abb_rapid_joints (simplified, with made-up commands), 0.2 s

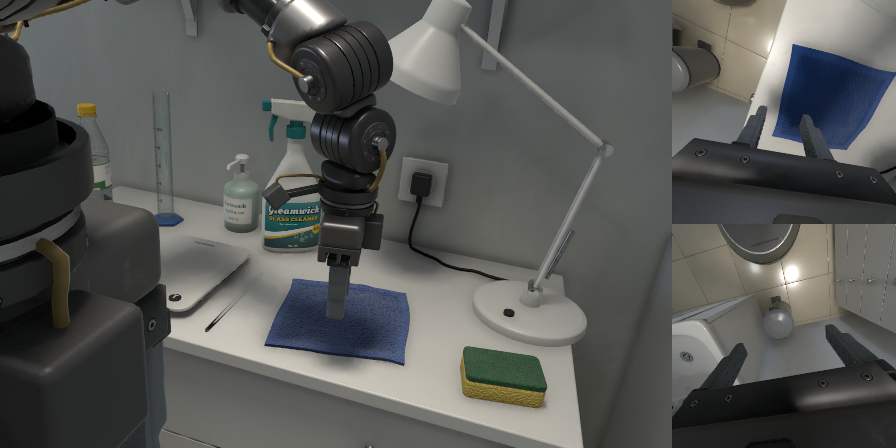R joints 140 -15 -132 88 -32 50 -159, 487 59 1050, 0 0 -100, 0 100 0, 110. L joints -43 122 15 99 -55 18 132, 447 559 886, 0 0 -100, -19 98 0, 47. Torso joints 667. Camera 608 -25 1237, -26 89 -39, 95 31 8
T_ROB_R: MoveAbsJ [140.0,-15.4,-132.4,87.6,-31.5,49.7,-158.8], v10, fine, tool0;
T_ROB_R: g_MoveTo 110.0;
T_ROB_L: MoveAbsJ [-43.1,122.4,15.5,98.5,-54.7,18.3,132.1], v10, fine, tool0;
T_ROB_L: g_MoveTo 47.1;
Set_torso [666.6];

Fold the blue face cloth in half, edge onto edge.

T_ROB_L: MoveAbsJ [-48.8,121.9,16.4,97.4,-51.0,15.8,132.3], v200, fine, tool0;
T_ROB_L: g_MoveTo 30.1;
